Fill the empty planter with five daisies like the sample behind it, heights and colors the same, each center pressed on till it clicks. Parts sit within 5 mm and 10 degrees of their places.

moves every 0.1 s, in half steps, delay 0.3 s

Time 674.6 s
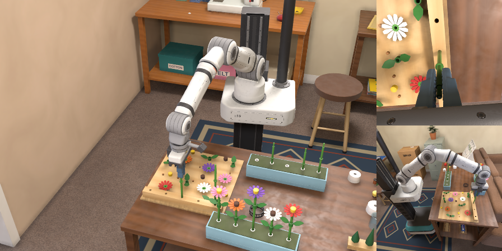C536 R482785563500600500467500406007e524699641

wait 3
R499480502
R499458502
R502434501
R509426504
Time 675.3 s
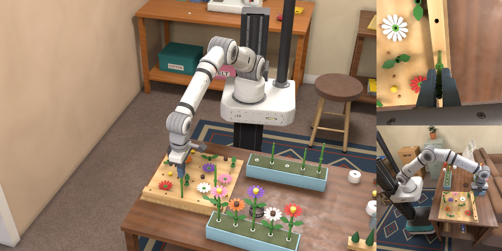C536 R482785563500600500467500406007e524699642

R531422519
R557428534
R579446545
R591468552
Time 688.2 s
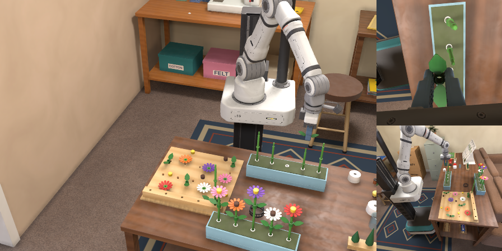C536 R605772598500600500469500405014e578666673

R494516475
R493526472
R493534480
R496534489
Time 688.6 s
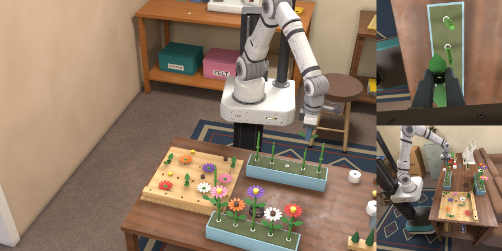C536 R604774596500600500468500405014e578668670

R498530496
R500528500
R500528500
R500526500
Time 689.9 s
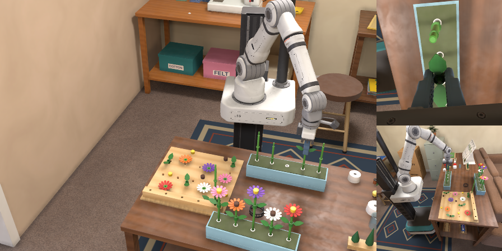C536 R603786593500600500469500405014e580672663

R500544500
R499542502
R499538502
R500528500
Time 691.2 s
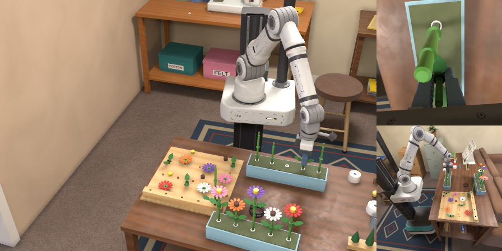C536 R603799593500600500469500405018e582677656

hold
hold
R500478500
R500454500
R502426501
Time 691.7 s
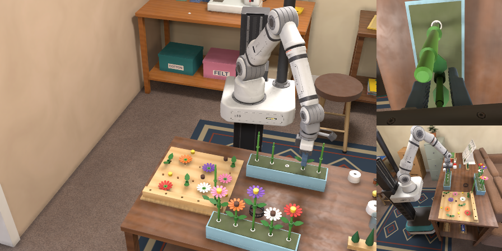C536 R603799593500600500469500405024e582677656

R500410503
R495400504
R486404509500502500504
R465424526500508500500
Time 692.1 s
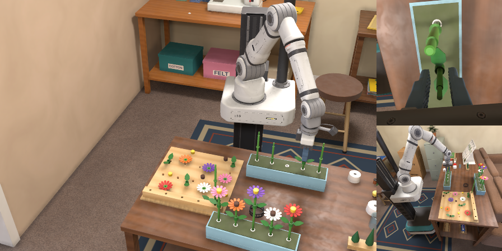C536 R603788593500600500469500405024e580672663

R444450543500516500500
R429484554502526501500
R423512557502534501500
R423532557502538501500
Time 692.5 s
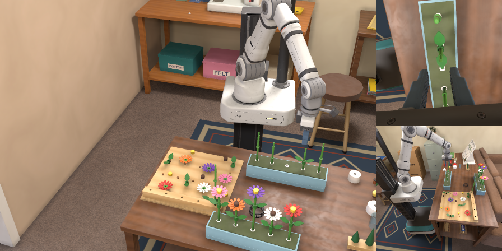C536 R598770596500600499465499406028e574665675

R425538558500540500500
R425540556500540500500
R423540554500540500500
R423540552502538501500
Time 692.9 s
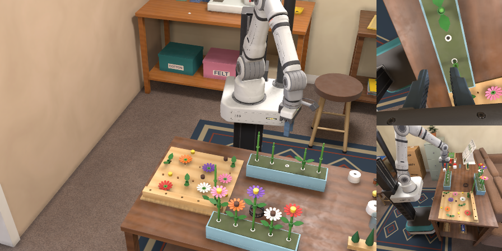C536 R583773608500600500443500418028e568661683

R422540549502538501500
R419540544502538501500
R415542536500540500500
R412540516499540502500
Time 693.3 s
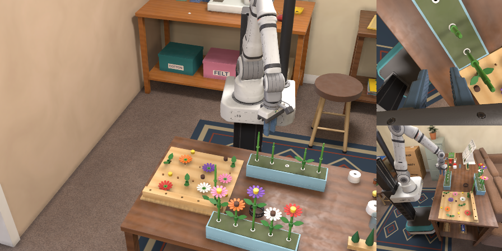C536 R567782620500600500422500437028e563660687

R412540496500538503500
R421544472502538501500
R434552455502538501500
R453568456499538502500
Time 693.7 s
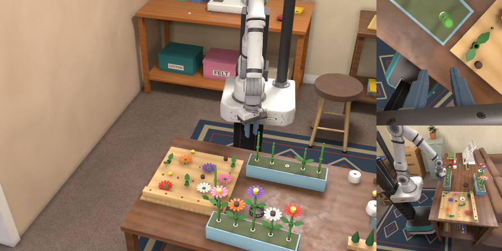C536 R547791625500600500407500465028e557661683

R472578471499538502500
R485568486499540502500
R494548495499538502500
R498530499500532500500
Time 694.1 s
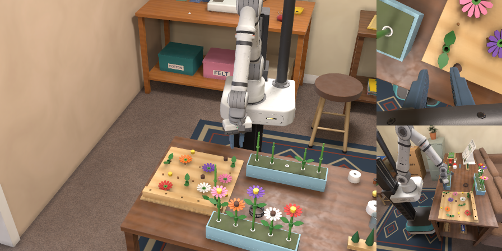C536 R537802618500600500401500488028e550669667

R500518500500522500500
R500508500500512500500
hold
hold
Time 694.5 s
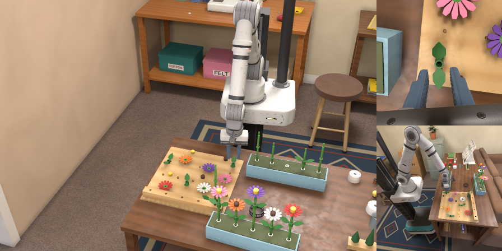C536 R535811617500600500401500513028e548673661

hold
R500514497
R499528494500502500500
R500538493
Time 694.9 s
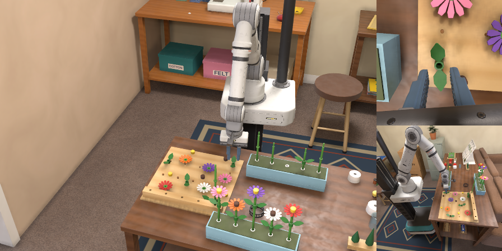C536 R535812617500600500401500516028e548673661

R501538496
R498528499
R500516500
R500506500
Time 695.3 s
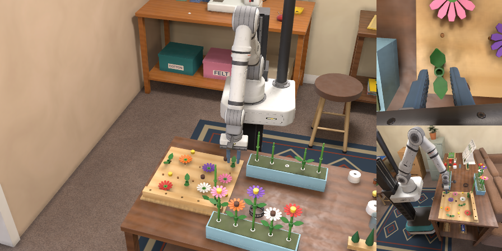C536 R535818615500600500402500517028e546677655

hold
hold
R500500500500500500483
R500502500
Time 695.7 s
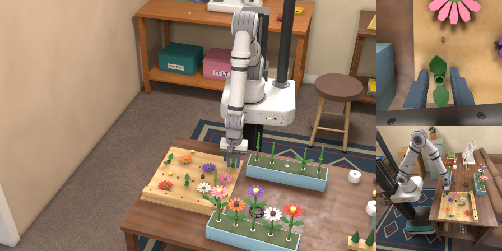C536 R535821615500600500402500517028e546679653

hold
hold
R500500500500500500495
hold
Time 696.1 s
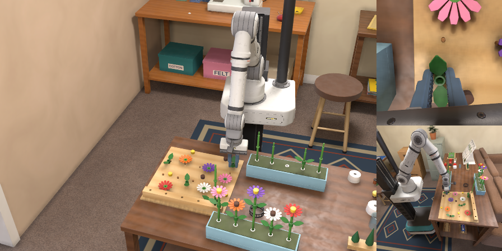C536 R535821615500600500401500517015e546679653

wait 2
R499480502
R500460500
R500446500500494500500
R500440500500486500500
R500438500500476500500
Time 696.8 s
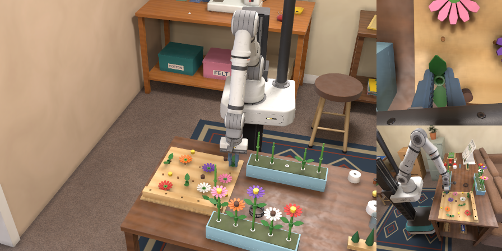C536 R535817615500600500402500517014e546676656

R501436498500468500500
R502436497500464500500
R505438494500464500500
R509440492500464500500
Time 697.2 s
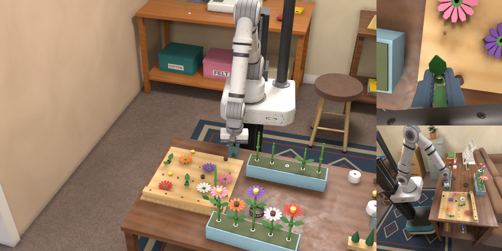C536 R535804615500600500400500502014e549670666

R511440486500464500500
R515442481500464500500
R519448475500464500500
R526456467500464500500
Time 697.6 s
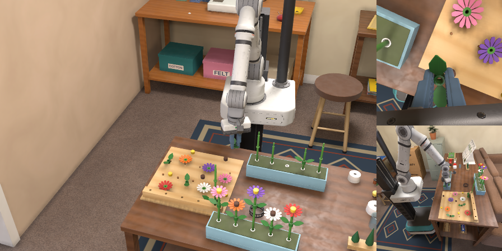C536 R537790613500600500404500472014e552665674

R532464462501466498500
R536470460501466498500
R540474460500464500500
R546476467500464500500
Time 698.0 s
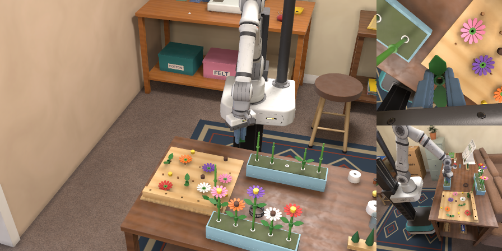C536 R542782607500600500412500452014e555664677

R551476473498464499500
R554474479498464499500
R557474485500464500500
R558476494500466500500
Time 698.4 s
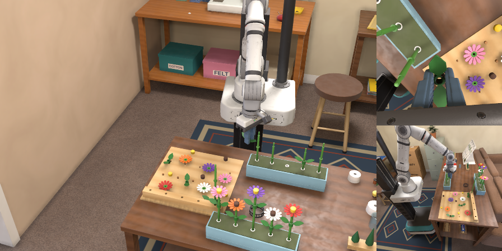C536 R552776599500600500430500428014e558664675

R557480498500466500500
R556484500501464498500
R552492502501466498500
R539502502498472499500
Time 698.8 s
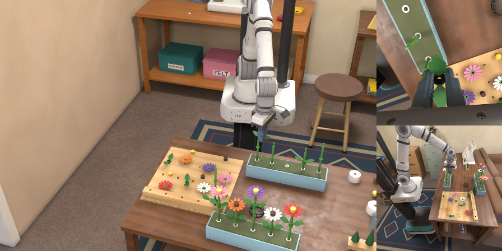C536 R563771598499600500448500415014e563664676

R523510503498480499500
R512512501500488500500
R504512498
hold
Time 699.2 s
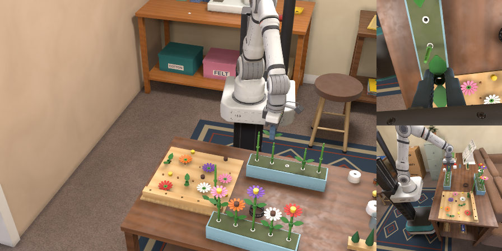C536 R571771598500600500466500406014e565664676

R500502500
hold
hold
R505508514
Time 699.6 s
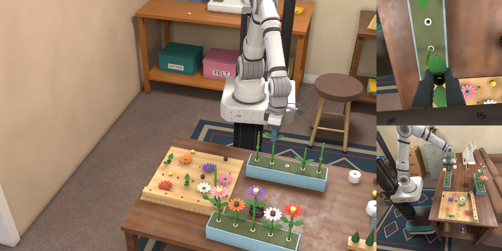C536 R572772598499600500468500405014e566664675

R508516526
R509526527
R508532519
R504534511
R501530506
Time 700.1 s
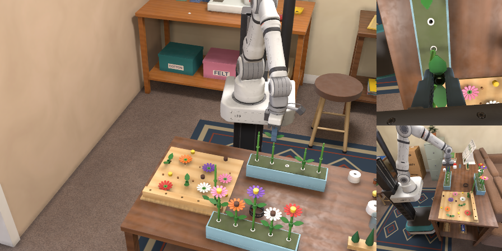C536 R573775601499600500468500405014e566663677

R499528502
R500528500
R500526500
R500518500
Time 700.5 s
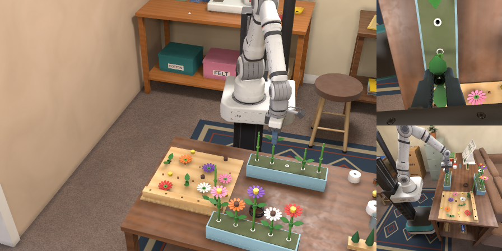C536 R574781603499600500468500405014e567665674

R500508500
hold
hold
hold
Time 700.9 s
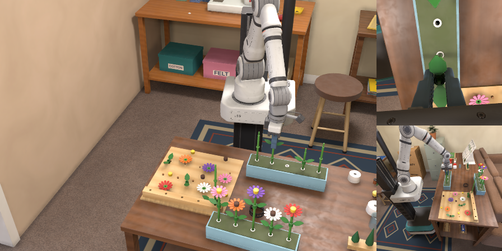C536 R574786603500600500468500405014e567666672

R500514500
R500530500
R500542500
R500544500
R500542500
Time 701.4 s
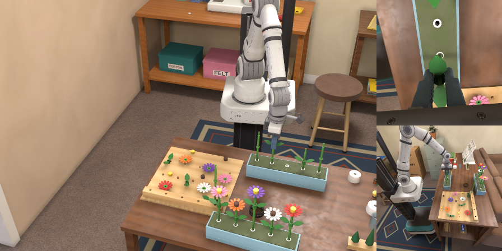C536 R574788603500600500468500405014e567667670

R500538500
R500528500
R499516502
hold
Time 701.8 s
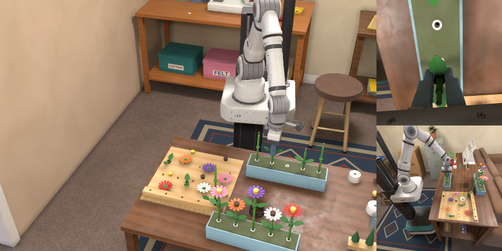C536 R574796603500600500468500405014e568670664

hold
hold
R500502500500500500510
hold
